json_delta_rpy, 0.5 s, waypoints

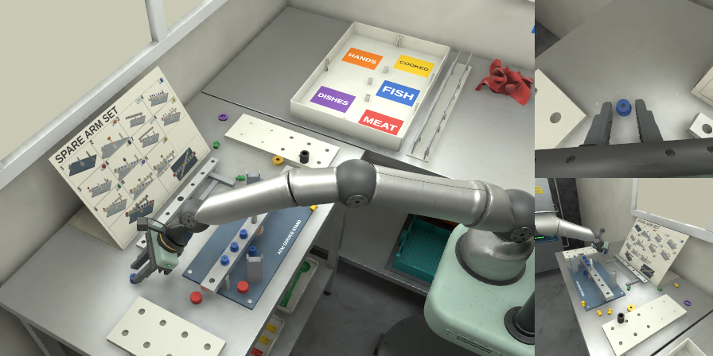R 774 441 32, 50 50 -71, 71 -71 0, 28. Camera 181 891 1089, 32 -60 -73, -88 -48 0

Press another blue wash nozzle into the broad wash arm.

{"arm": {"position": {"x": 7.9, "y": 8.9, "z": -11.5}, "rotation": {"roll": 0.1, "pitch": -0.1, "yaw": 0.0}}}
